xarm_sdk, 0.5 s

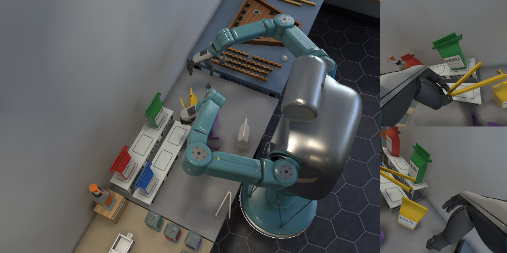R 567 -143 238, -7 18 -98, 94 33 0, 82, tips 15 -2 124, 21 95 126, 4 95 125. L 500 102 239, 6 -12 -99, -77 -64 3, 5, tips 16 -35 124, 22 -59 126, 4 -50 123. Base. Camera 87 726 1641, 25 -38 -89, -89 -45 -6
right.set_servo_cartesian([566.8, -143.3, 238.4, -179.7, -10.8, 109.2])
right.set_gripper_position(727)
right.move_thumb(15.0, -2.1, 124.4)
right.move_index(21.1, 95.1, 125.6)
right.move_middle(3.7, 94.9, 125.3)
left.set_servo_cartesian([500.3, 102.2, 239.4, 178.0, -7.6, -49.9])
left.set_gripper_position(45)
left.move_thumb(16.3, -34.8, 124.2)
left.move_index(22.4, -59.4, 126.0)
left.move_middle(4.1, -50.3, 123.3)
base.move(0.0, 0.0, 0.0)

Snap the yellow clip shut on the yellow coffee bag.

right.set_servo_cartesian([595.0, -86.2, 228.5, -180.0, -24.1, 117.5])
right.move_thumb(15.1, -2.0, 124.5)
right.move_index(21.1, 95.3, 125.6)
right.move_middle(3.7, 95.2, 125.3)
left.set_servo_cartesian([532.0, 41.3, 212.8, 177.5, -9.8, -61.0])
left.set_gripper_position(0)
left.move_thumb(20.4, -48.9, 119.9)
left.move_index(20.6, -45.0, 121.1)
left.move_middle(4.1, -51.1, 123.4)
base.move(-0.1, 0.1, 0.0)
